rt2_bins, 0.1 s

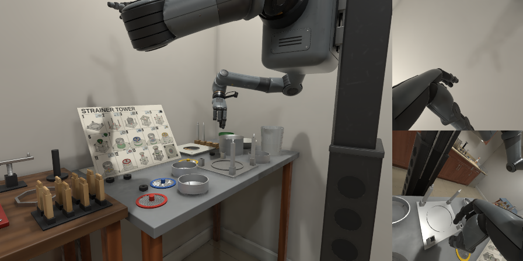R 424 -153 172, 1 6 -100, -54 84 4, 15, tips 17 24 123, 25 68 124, 6 43 74, -13 40 67. L 652 231 631, 81 59 4, -59 81 -8, 96, tips 17 13 122, 29 -106 123, 6 -107 125, -18 -107 121. Base. Camera -131 775 312, 60 -79 -15, -80 -60 0

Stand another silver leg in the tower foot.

0 144 121 128 130 125 115 214 128 128 128 128 128 128 128 128 128 128 128 128 128 128 128 128 128 128 0 128 128 128 128 128 128 128 128 128 128 128 128 128 128 128
